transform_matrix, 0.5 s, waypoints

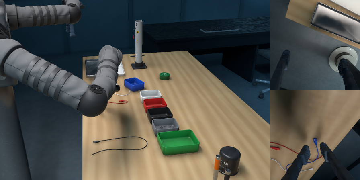R 439 -61 56, -11 33 -94, -95 -32 0, 27. L 441 615 226, 0 0 -100, 0 -100 0, 124. Camera 140 -1207 656, 34 84 -42, 92 -38 -1
right matrix: 0.301 -0.947 -0.109 0.439 -0.889 -0.320 0.326 -0.061 -0.344 -0.002 -0.939 0.056; gripper: 0.027
left matrix: 1.000 0.000 0.000 0.441 0.000 -1.000 0.000 0.615 0.000 0.000 -1.000 0.226; gripper: 0.124

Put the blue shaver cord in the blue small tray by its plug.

right matrix: 0.300 -0.948 -0.109 0.431 -0.890 -0.319 0.327 -0.043 -0.344 -0.001 -0.939 0.015; gripper: 0.023
